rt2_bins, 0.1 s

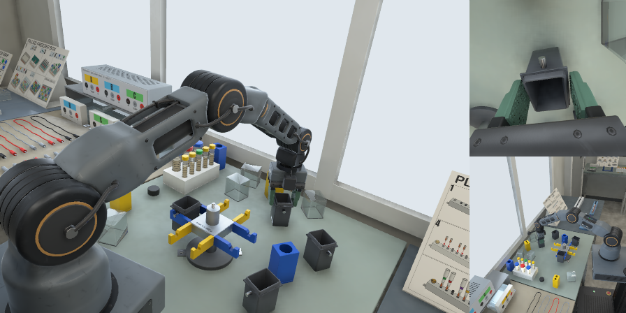R 633 -178 76, 0 0 -100, 47 -88 0, 56. Base. Camera -191 -369 591, 83 35 -43, 43 -90 9

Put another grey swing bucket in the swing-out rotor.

0 128 128 128 128 128 128 143 128 128 128
